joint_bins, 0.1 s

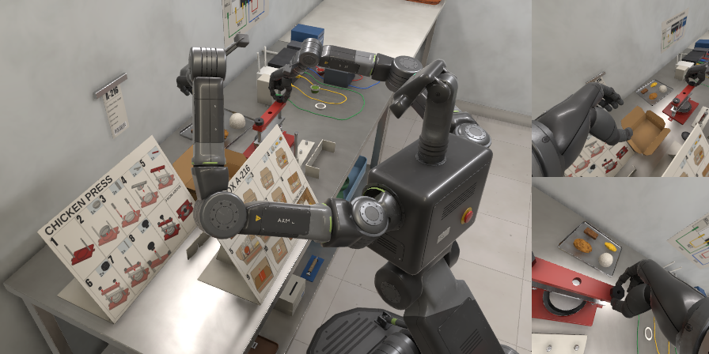R joints 105 23 -90 62 -102 65 -149, 685 -123 173, 0 1 -100, 98 19 0, 12, tips 15 27 124, 20 66 125, 7 43 71, -10 40 63, -21 39 57. L joints 122 60 -62 88 94 -91 39, 482 306 442, 16 -37 -91, -99 0 -17, 50, tips 15 -14 124, 21 -79 126, 4 -79 125, -12 -80 122, -28 -81 109. Torso joints 243. Base. Camera -385 873 1031, 58 -50 -64, -66 -76 0

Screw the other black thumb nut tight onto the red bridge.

130 127 124 131 120 133 150 1 128 128 128 128 128 128 128 128 128 128 128 128 128 129 127 128 128 128 128 128 128 128 134 128 128 128 128 128 128 128 128 128 128 128 128 128 128 128 128 128 128 128
